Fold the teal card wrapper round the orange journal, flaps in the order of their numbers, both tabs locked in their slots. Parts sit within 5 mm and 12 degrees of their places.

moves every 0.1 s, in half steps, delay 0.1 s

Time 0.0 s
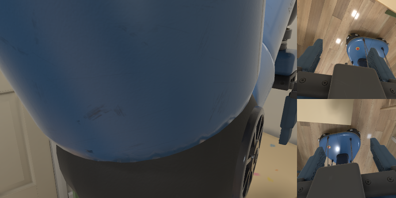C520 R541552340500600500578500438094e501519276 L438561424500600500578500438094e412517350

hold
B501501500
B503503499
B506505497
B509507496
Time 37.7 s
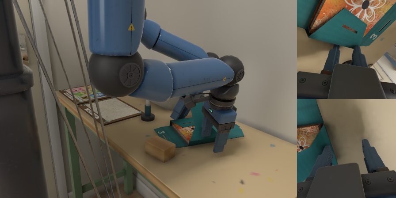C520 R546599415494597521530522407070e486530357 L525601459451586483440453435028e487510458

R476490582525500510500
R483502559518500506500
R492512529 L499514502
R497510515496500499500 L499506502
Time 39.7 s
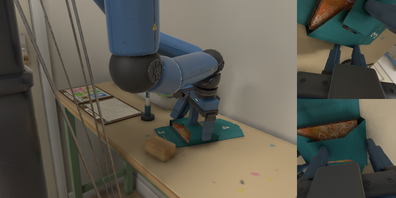C520 R541600432497599513530513406080e494530363 L525601460452586484439455435026e483513458

hold
hold
R500502502498500500500
hold
R500502502496500499500
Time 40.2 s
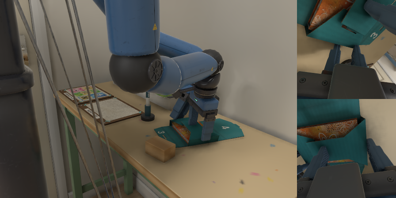C520 R541600432496599512530512405080e494530363 L525601460452586484439455435026e483513458

R500502502495500497500
hold
R500500500498500500500
hold
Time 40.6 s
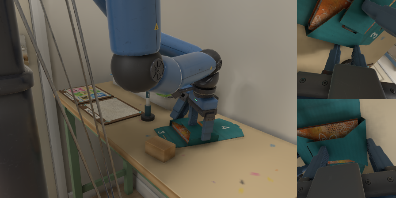C520 R541600433498600509530510405080e495530364 L525601460452586484439455435026e483513458

hold
R499500502
R497500505
R497500505
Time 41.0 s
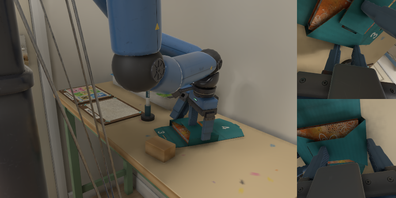C520 R541600433497600509530509405080e495530364 L525601460452586484439455435026e483513458

R497500505
hold
R499500502
R499500502498500499500
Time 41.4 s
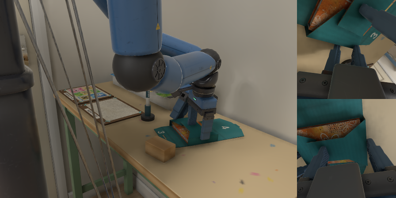C520 R541600434497600509530509405080e496530365 L525601460452586484439455435026e483513458

R499500502495500497500
R500502502496500499500
R500502502496500499500
R500502500
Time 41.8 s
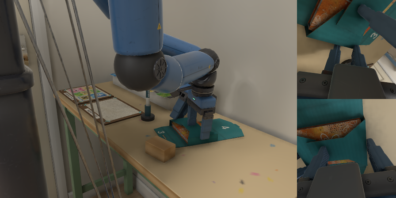C520 R541600434498600506530506405080e496530366 L525601460452586484439455435026e483513458

R500502500
hold
hold
R500496498
R500490498
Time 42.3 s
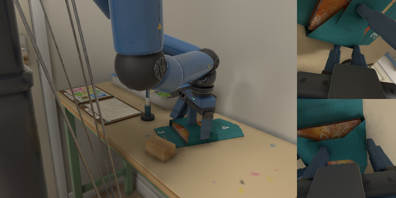C520 R541600434499600505530505405080e496530366 L525601460452586484439455435026e483513458

R501482496
R503478493
R501484496
hold
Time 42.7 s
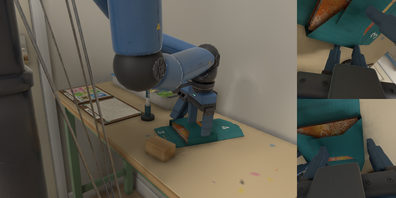C520 R541597433499600505530505405080e496530365 L525601460452586484439455435026e483513458

hold
hold
R500488500 L500494500
R500478500500498500488 L499488502
R503476505500484500500 L497480507
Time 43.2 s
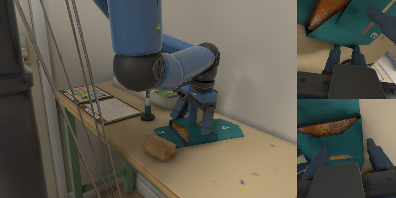C520 R541595433499600505530505405080e496530365 L525600460452586484439455435026e482514458

R509480510500470498475 L494474508500498500500
R514486515500464498500 L488474493496486499500
R516490517500462498473 L484478475493472497500
R517496519498462499500 L482486465493466496500
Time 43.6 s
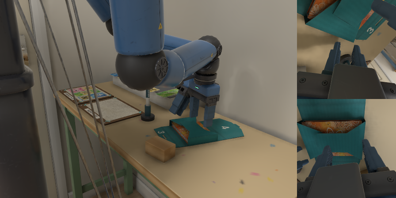C520 R543591435499600505548505412056e497530367 L524595460454587481442454432026e477517458

R517498521500462498488 L478492460493466496500
R517500519500464500500 L478496458493466496500
R519504518500464500488 L478496458493466496500
R517508519500462498500 L478498458493466496500
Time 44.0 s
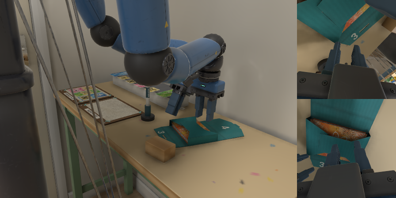C520 R546591439498600504571504429031e501530372 L519593452464587466459453422026e464524456

R517508519500462498489 L478502460491464496500
R514510517500464498500 L478504460491464496500
R514512515500464498494 L478504460492466494500
R514514515500464498500 L478506460492466494500
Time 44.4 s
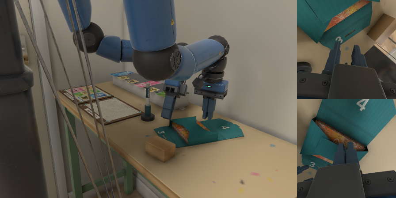C520 R550593443498600503588503452006e504528377 L514593443477585453480449417026e451528454

R513516513500464498500 L478508458493466496500
R511520512500464498500 L478510460493466496500
R511522510500462498500 L481514461493466496500
R508522508500462498500 L481520463493466496500
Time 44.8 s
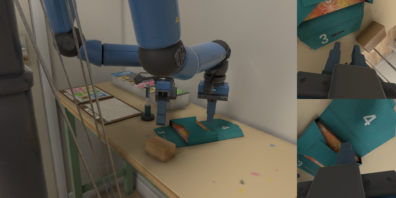C520 R553597446499600502598501479000e507527381 L509595434494583445499445416026e436530450

R506522507500464498500 L482524469492466494500
R503524505500464498500 L489524480492466494500
R503524503500462498500 L494520491493468496500
R502518501500462498500 L497512497495480497500
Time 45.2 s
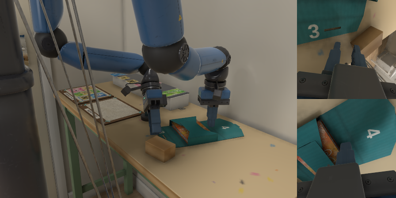C520 R554602448500600501600500507000e509526384 L506600428512580441518440422026e423530448

R502516500500466500500
R500520500500480500500
R500522500
R500518500
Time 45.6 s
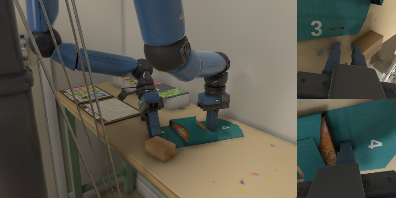C520 R555606448500600500595500530000e510526385 L506601427519579441524438425026e420530447

hold
hold
hold
hold
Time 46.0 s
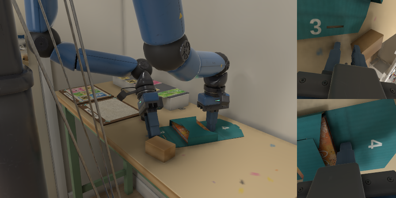C520 R555606448501600501595499531000e510526385 L505601427519579441524438425026e420530447

hold
L505500503
L507500503
hold
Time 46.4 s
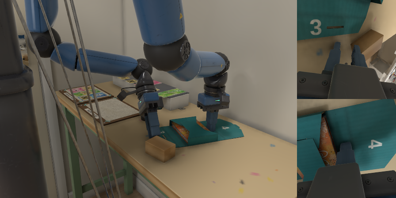C520 R555606448501600501595499531000e510526386 L506601427519579441524438425026e421530447

hold
hold
L510508506
L519516510
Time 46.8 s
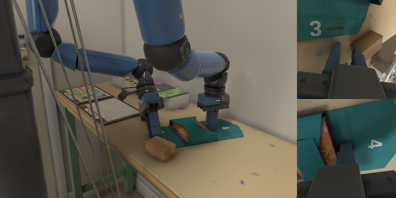C520 R555606448501600501595499531000e510526386 L506602427519579441524438425026e421530447

L521512509
L518504508
L518500508
L514494505
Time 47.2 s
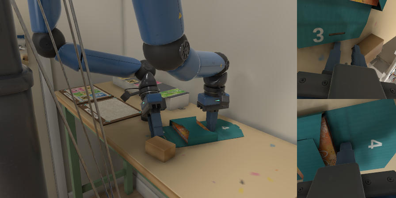C520 R555606448501600501595499531000e510526386 L508603428518579441525438425026e424530448

L511488504
L511484504
L514480505
L514478505
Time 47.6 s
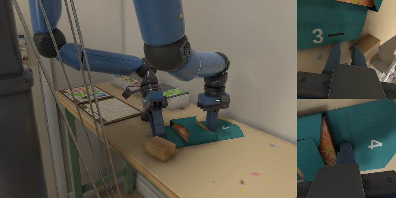C520 R555606448501600501595499531000e510526386 L509600428518579441525438425026e424530448

L516478507
L518480506
L522478507
L522480507
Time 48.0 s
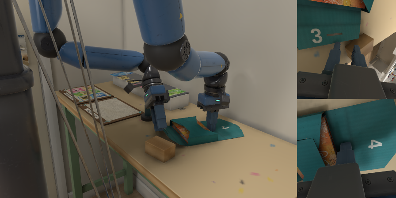C520 R555606448501600501595499531000e510526386 L511596429518579441525439425026e425530448

L500500500
L478526493
L478544493
L491546498
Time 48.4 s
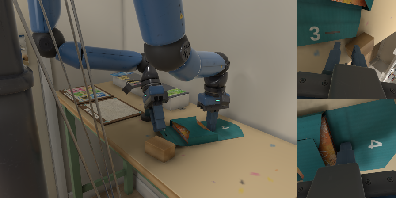C520 R555606448501600501595499531000e510526386 L509598428518579441524438425026e423530448

L498530500
hold
hold
hold
L507502503
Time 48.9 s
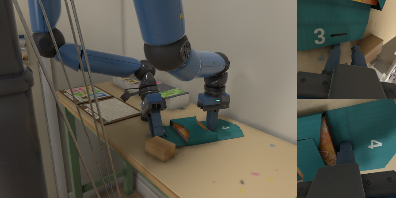C520 R555606448501600501595499531000e510526386 L508603428519579441524438425026e423530448

L512502505
L512496505
L511490504
L514484505
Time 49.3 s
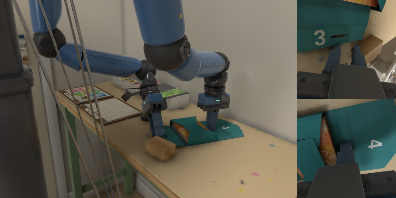C520 R555606448501600501595499531000e510526386 L508602428518579441524438425026e424530448

L514484507
L518486506
L522488507
L532488505500500498500
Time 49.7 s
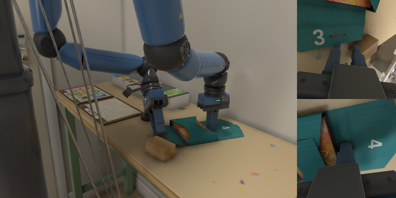C520 R555606448501600501595499531000e510526386 L509599428518579441525438425026e425530448

L540490503
L546498502499502494500
L539504499499506494500
L522512497501508494500
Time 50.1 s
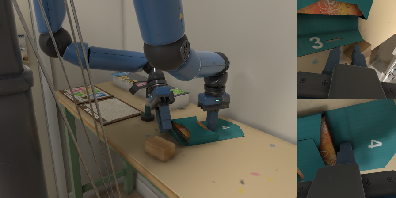C520 R555606448501600501595499531000e510526386 L516597429518578440523438425026e429530449

L506520499501506494500
L500520500497500497500
L500518500496496501500
L501516504497494505500
